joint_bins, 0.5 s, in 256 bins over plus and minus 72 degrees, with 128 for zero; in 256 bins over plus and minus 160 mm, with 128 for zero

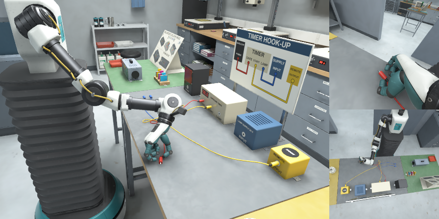R joints 32 17 50 -24 -107 159, 418 -517 7, 12 -43 -90, -96 -28 0, 17, tips 17 24 106, 17 69 108, 6 44 74, -10 40 66, -21 39 60. Torso joints 415. Base. Camera 268 -1165 567, 22 86 -46, 97 -24 1

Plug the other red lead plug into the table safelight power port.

129 128 123 128 132 130 19 128 131 128 129 123 128 128 128 128 128 128 128 128 128 128 128 128 128 128
